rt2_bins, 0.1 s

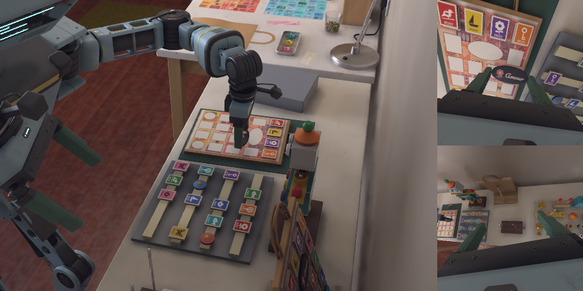R 610 -209 452, 54 36 -76, 50 -87 -5, 110. L 487 449 68, -1 0 -100, 32 -95 0, 77. Base. Camera 1055 -569 951, -42 66 -62, 85 53 -1

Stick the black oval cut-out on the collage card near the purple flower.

0 128 128 128 128 128 128 0 129 143 126 128 128 128 88 128 128 128
